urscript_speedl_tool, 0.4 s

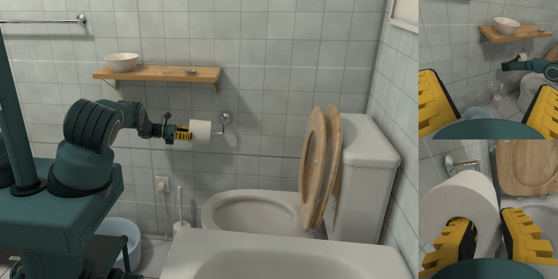R -97 630 1438, 99 11 1, 1 0 -100, 28. L -778 241 1154, 64 21 74, 75 0 -66, 87. Camera 1327, 0 42 91, 100 1 0

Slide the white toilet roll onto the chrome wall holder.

speedl(in_tool([-0.001, 0.000, 0.002, -0.01, -0.01, 0.00]), a=5) # right
rq_move(112) # right
speedl(in_tool([0.000, 0.000, 0.000, 0.00, 0.00, 0.00]), a=5) # left
rq_move(1) # left
